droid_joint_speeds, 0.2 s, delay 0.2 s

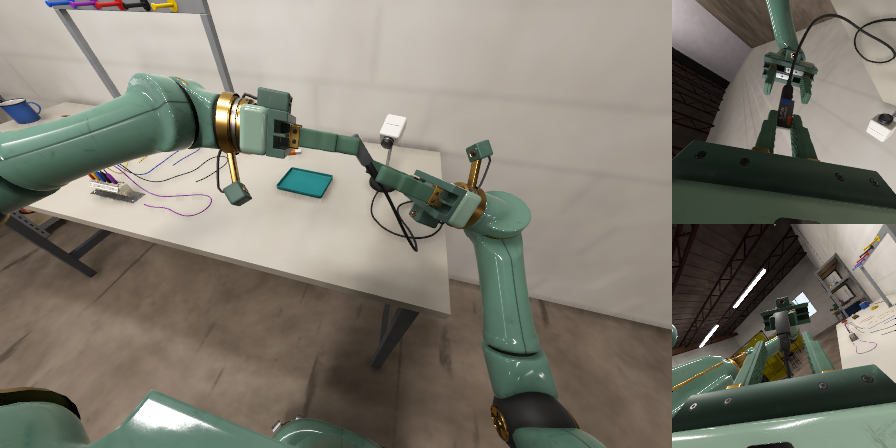R joints 41 1 -17 102 -89 81 -54, 462 33 1078, -18 90 38, 85 34 -40, 50. L joints 91 66 -67 130 126 -30 9, 462 82 1112, 28 -94 -19, 85 33 -41, 19. Torso joints 227. Camera 192 22 1260, 65 18 -74, 27 -96 0

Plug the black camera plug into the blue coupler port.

[0.13, 0.18, 0.18, -0.13, 0.17, 0.18, -0.05, 0.55, 0.00, 0.00, 0.00, 0.00, 0.00, 0.00, 0.00, 1.00, 0.000]
